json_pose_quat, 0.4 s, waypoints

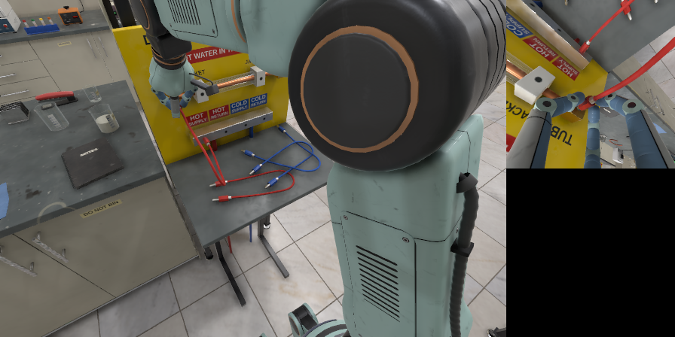R 574 72 1161, 43 1 -90, -18 98 -8, 14, tips 0 -19 147, 12 9 145, -6 10 143. Base. Head -31 46. Camera 44 168 1462, 59 -36 -72, -52 -86 0
{"arm": {"position": [0.574, 0.072, 1.161], "rotation": [0.220, -0.097, 0.971, -0.018], "gripper": 0.014, "thumb": [0.000, -0.019, 0.147], "index": [0.012, 0.009, 0.145], "middle": [-0.006, 0.010, 0.143]}, "base": [0.000, 0.000, 0.000], "head": [-0.545, 0.810]}

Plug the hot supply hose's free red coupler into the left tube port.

{"arm": {"position": [0.575, 0.073, 1.161], "gripper": 0.023, "thumb": [0.000, -0.022, 0.147], "index": [0.015, 0.011, 0.145], "middle": [-0.012, 0.012, 0.144]}}
